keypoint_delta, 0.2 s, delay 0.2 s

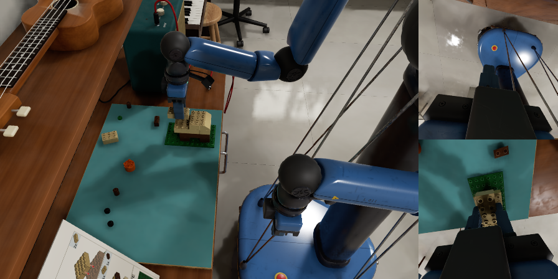R -80 690 711, 0 100 0, 7 0 100, 30. L 168 703 333, 0 100 0, 7 0 100, 0. Base. Camera 1510, 1 76 65, 100 -1 0

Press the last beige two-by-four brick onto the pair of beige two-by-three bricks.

R502518500499500511498500490 L500500500500500505500500496 B500500500
